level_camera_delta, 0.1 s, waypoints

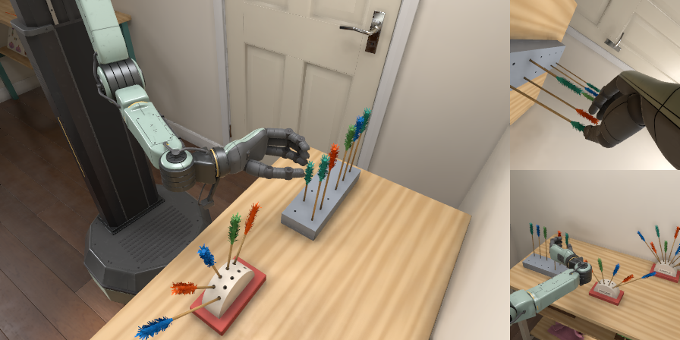R 100 511 573, 96 9 -28, 28 -5 96, 23, tips 20 35 149, 27 77 150, 5 77 150, -17 78 146. Base. Camera 1492, 0 68 74, 100 -1 0

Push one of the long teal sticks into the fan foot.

R530503491500500500500t500499500i500501500m500500500 B500500500
